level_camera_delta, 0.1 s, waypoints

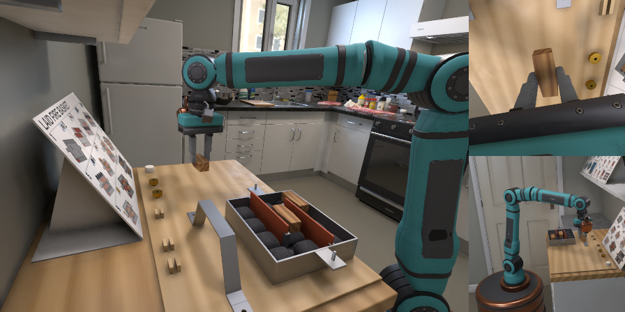R -79 230 646, 0 100 1, -86 0 -51, 30. Camera 355, 2 32 95, 100 -7 0

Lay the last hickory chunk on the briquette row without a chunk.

R560500420499497500496
